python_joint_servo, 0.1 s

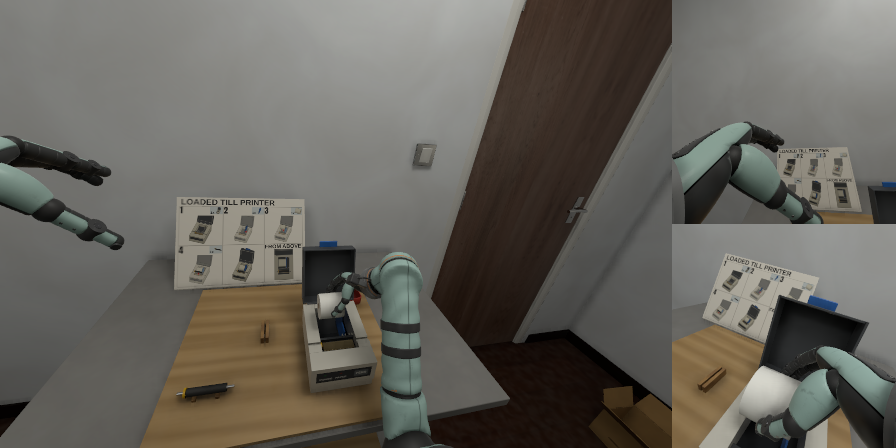R joints 39 13 34 114 71 -130 69, 540 -330 951, 19 48 -86, 93 -37 0, 51, tips 12 7 105, 17 70 105, 3 71 105. L joints 96 55 -38 125 79 -93 133, 476 8 1265, 37 -70 -61, -91 -13 -40, 81, tips 13 10 103, 18 -89 104, 3 -89 105. Torso joints 211. Base. Camera 163 -52 1367, 74 -53 -41, -54 -84 9
right.servo_j([0.673, 0.226, 0.585, 1.986, 1.241, -2.272, 1.196])
right.gripper.move(0.051)
right.move_thumb(0.012, 0.007, 0.105)
right.move_index(0.017, 0.070, 0.105)
right.move_middle(0.003, 0.071, 0.105)
left.servo_j([1.682, 0.967, -0.659, 2.181, 1.385, -1.624, 2.329])
left.gripper.move(0.081)
left.move_thumb(0.013, 0.010, 0.103)
left.move_index(0.018, -0.089, 0.104)
left.move_middle(0.003, -0.089, 0.105)
torso.move(0.211)
base.move(0.000, 0.000, 0.000)

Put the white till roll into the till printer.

right.servo_j([0.627, 0.221, 0.574, 1.981, 1.200, -2.181, 1.144])
right.gripper.move(0.037)
right.move_thumb(0.016, 0.034, 0.100)
right.move_index(0.017, 0.050, 0.102)
right.move_middle(0.004, 0.062, 0.103)
left.servo_j([1.685, 0.967, -0.659, 2.180, 1.387, -1.626, 2.329])
